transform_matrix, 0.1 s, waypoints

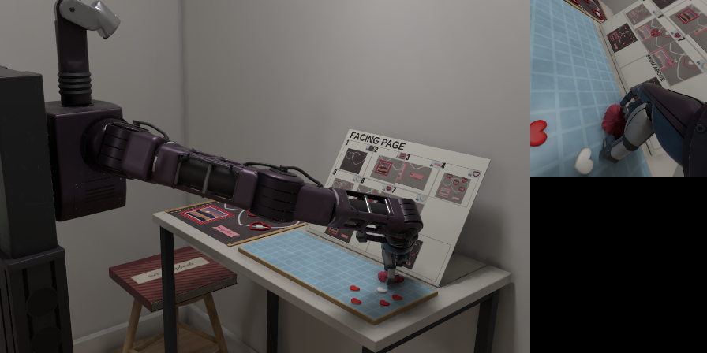R 502 -487 16, 3 1 -100, 79 61 3, 38, tips 12 5 94, 13 75 98, 5 36 55, -8 33 51, -18 33 46. Base. Camera -481 -1122 564, 67 69 -27, 72 -69 1
matrix: -0.610 0.792 0.026 0.502 0.792 0.610 0.015 -0.487 -0.004 0.030 -1.000 0.016; gripper: 0.038; thumb: 0.012 0.005 0.094; index: 0.013 0.075 0.098; middle: 0.005 0.036 0.055; ring: -0.008 0.033 0.051; little: -0.018 0.033 0.046
base: 0.000 0.000 0.000

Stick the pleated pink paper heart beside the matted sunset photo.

matrix: -0.604 0.797 0.012 0.503 0.797 0.604 0.006 -0.487 -0.002 0.014 -1.000 0.012; gripper: 0.030; thumb: 0.013 0.011 0.091; index: 0.013 0.071 0.093; middle: 0.005 0.036 0.062; ring: -0.008 0.033 0.056; little: -0.017 0.033 0.050
